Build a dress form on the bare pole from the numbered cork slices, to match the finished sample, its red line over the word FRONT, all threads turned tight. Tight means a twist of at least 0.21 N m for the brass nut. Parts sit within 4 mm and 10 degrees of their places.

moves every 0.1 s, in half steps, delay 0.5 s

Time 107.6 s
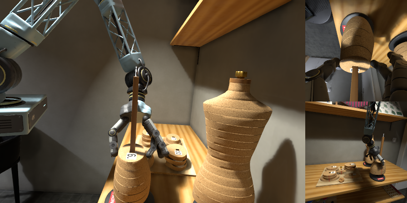C509 R489563378503584446600500506091t500439676i530600674m500554678r470606671e429405423

R496454590508500500500t500510500i500499500m500490500r500504496
R501466606510502502500t500502500i500501499m500499500r500505495
R511482611514502503500t500503500i500499501m500493500r500505496
R529504607520502503500t500498500i500502498m500504500r500507494
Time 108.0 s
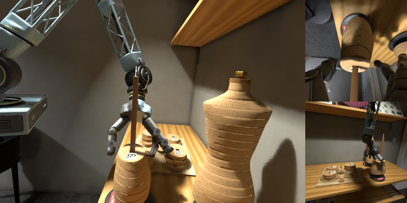C509 R489561379503584446600500506111t500430676i530621661m500564678r470618663e427404422

R543518602524502501500r500503497
R552528598526504501500r500503497
R554530599526504501500r500503497
R554532597526502501500r500503497
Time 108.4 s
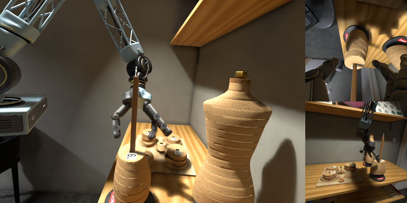C509 R488552395504586449600499506096t500438676i530623659m500558678r470618663e419400422

R556532597528502501500r500505496
R556532597528504501500
R556532597528504499500
R554532597526502499500
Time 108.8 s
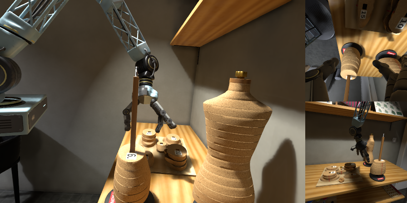C509 R495554417502592462600500504101t500436676i530624657m500561678r470620661e423402424

R554532599524502499500
R556530599520504499500
R556530599518504499500
R553530601514502499500
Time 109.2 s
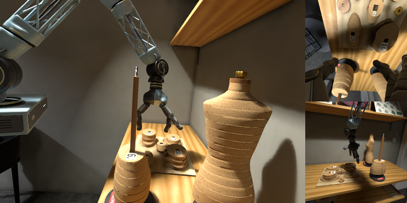C509 R506560437500598478600501502101t500436676i530624657m500561678r470622660e433409425

R555530601510502498500
R555530603506502498500
R555530603504504498500e540570548
R553528603e536574550
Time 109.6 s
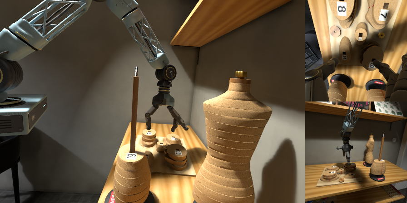C509 R517566457500600493600500501102t500436676i530624657m500561678r470623659e443417427

R552528596e532576552
R540530580500502498500e526568545
R530530555e518554535
R517520527
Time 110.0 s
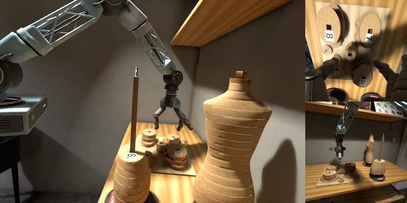C509 R528572478499600499600501499102t500436676i530624657m500561678r470623658e452429434

R506508508
hold
hold
hold
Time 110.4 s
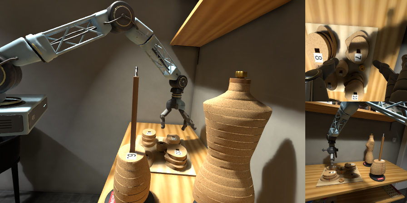C509 R538577497499600499600501497102t500436676i530625657m500561678r470623658e459444444

R500500500
R500508500
R498540498
R498568496t500502500m500499500
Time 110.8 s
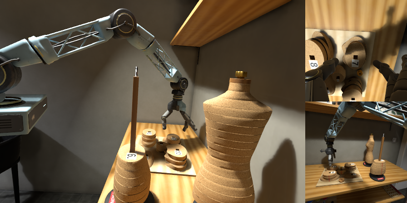C509 R540580501500600500600500497102t500436676i530625657m500561678r470623658e460448447

R498572496m500500499
R500552498t500507500i500498503m500491500r500500499
R500530498t500501500i500500501m500499500r500502498
R500516498t500503500m500497500r500502498
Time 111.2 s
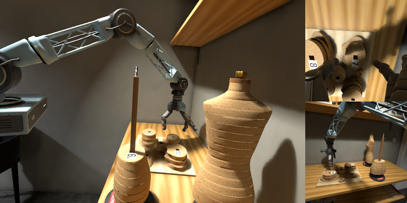C509 R540581501500600500600500497102t500436676i530625657m500561678r470623658e460448447

Rt500505500m500496500
R500502500t500509500m500492500
R500500500t500510500m500495500
Rt500508500i500502498m500495500
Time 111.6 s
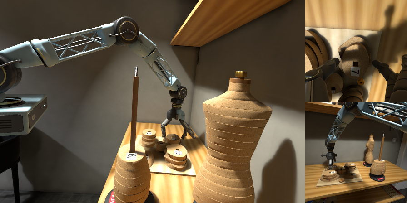C509 R540594500500600500600500497094t500440676i530624657m500557678r470621660e463456449

Rt500494500m500495500
Rt500507499i500501499m500485498r500502498
Rt500519498i500497502m500469495r500498501
R500484500t500531495i500494505m500460490r500495504
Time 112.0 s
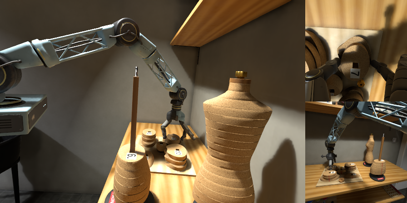C509 R540595500500600500600500497084t500445676i530623659m500552678r470621660e464457449

R500460500t500528495i500492506m500464491r500493505
R496430492t500526496i500494504m500465492r500495504
R491408480t500523497i500496503m500469494r500497502
R484398459t500520497i500499501m500472495r500499500
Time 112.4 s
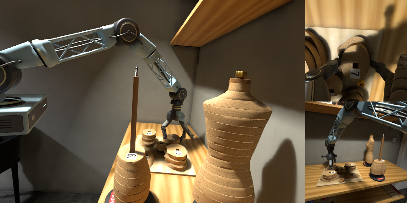C509 R540595500500600500600500497079t500446676i530622660m500548678r470621661e464457449

R477402441t500519498m500474496
R469412427500498502500t500518498m500475496r500501499
R468418420t500517498m500476496
R466418416500498502500
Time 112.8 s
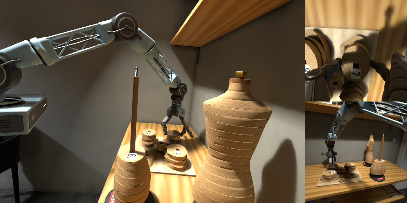C509 R539586499500600500600500497077t500448676i530608670m500548678r470609670e462452448

R466418418i500499500
R466418418
R466420418498498502500t500516498i500499500
R466418418i500495503m500477496
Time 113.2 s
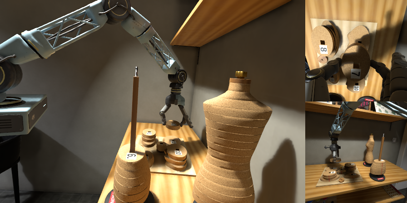C509 R534567487501600500600499498077t500448676i530608670m500549678r470603673e454434439

R466418418500498502500i500493504
R466418418500498502500
R468418418
R468418418498498502500
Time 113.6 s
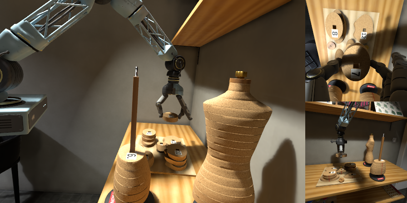C509 R527551470501600501600499498077t500448676i530607671m500549678r470603673e444418427

R466418418t500517498i500498501m500476496
R466420416
R468418418500498502500
R468418418
